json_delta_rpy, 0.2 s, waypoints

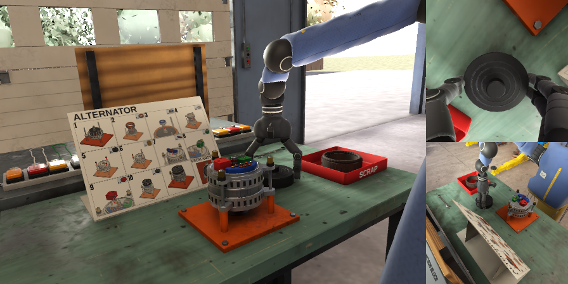R 679 -108 856, 0 0 -100, 70 71 0, 117, tips 0 -73 177, 15 66 178, -15 67 178. Base. Camera -76 459 1207, 87 -42 -26, -45 -89 -6

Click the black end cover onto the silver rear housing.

{"arm": {"position": {"x": 0.0, "y": 1.0, "z": 21.6}, "rotation": {"roll": 0.1, "pitch": -0.1, "yaw": 0.0}, "grip": 0.67, "thumb": {"thumb_x": 0.0, "thumb_y": 36.6, "thumb_z": -0.8}, "index": {"index_x": 0.0, "index_y": -27.9, "index_z": -0.9}, "middle": {"middle_x": 0.0, "middle_y": -29.9, "middle_z": -0.9}}, "base": {"forward": 0.0, "left": 0.1, "turn_left": 0.0}}
